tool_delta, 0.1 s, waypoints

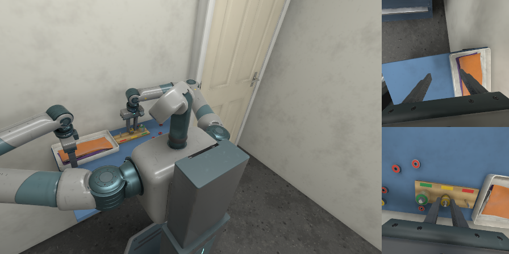R -273 768 996, -11 99 13, -78 0 -63, 31. L -463 709 654, -11 99 13, -62 -17 76, 90. Base. Camera 1620, 8 57 82, 99 -14 0

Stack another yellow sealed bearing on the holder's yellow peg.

R501500512500499500494 L500500500498500500500 B500500500
